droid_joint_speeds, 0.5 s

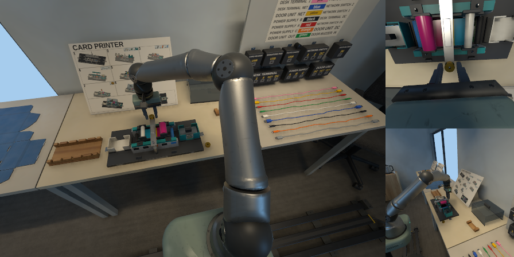R joints 12 50 56 86 -43 68 -130, 578 220 111, 0 0 -100, -3 100 0, 33. Torso joints 445. Base. Head -11 50. Camera 8 135 671, 62 -13 -77, -20 -98 0

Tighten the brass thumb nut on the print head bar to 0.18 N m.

[0.00, 0.00, 0.00, 0.00, 0.00, 0.00, -0.02, 1.00, 0.000, 0.000, 0.000, 0.000, 0.00, 0.00]
